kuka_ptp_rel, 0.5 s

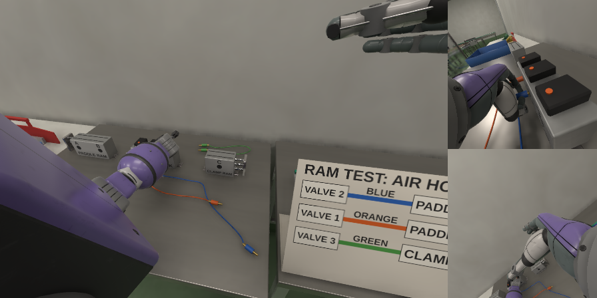R joints 97 26 -45 136 -129 75 -47, 353 101 574, 1 97 -23, 100 -1 0, 96, tips 15 -12 123, 21 106 124, 4 106 125, -13 107 122. L joints 32 45 2 57 -8 -75 111, 374 701 40, 20 30 -93, 49 -86 -17, 2, tips 16 -35 106, 18 -58 108, 7 -45 63, -10 -43 56. Torso joints 503. Base. Head 41 38. Camera 106 56 591, 60 52 -61, 66 -75 0

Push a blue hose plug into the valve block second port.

R: PTP_REL {A1 -0.01, A2 -0.08, A3 -0.08, A4 -0.06, A5 -0.08, A6 0.01, A7 0.00}
L: PTP_REL {A1 2.30, A2 -0.24, A3 -0.76, A4 -2.99, A5 -0.60, A6 1.40, A7 -0.36}
L: GRIP(0.0)
L: SET_thumb({thumb_x -0.7, thumb_y -0.8, thumb_z -1.5})
